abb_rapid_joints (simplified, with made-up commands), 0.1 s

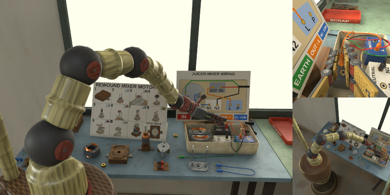R joints -1 37 55 46 -103 41 -49, 876 -156 113, 63 -62 -47, -70 -72 3, 10. Torso joints 261. Base. Camera -227 -553 792, 70 57 -44, 63 -78 -2
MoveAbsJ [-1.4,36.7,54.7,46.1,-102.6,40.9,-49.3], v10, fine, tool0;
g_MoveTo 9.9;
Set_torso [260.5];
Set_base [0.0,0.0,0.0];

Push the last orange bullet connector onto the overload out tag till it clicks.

MoveAbsJ [-1.4,36.8,54.9,46.1,-102.7,41.0,-49.0], v10, fine, tool0;
g_MoveTo 0.4;
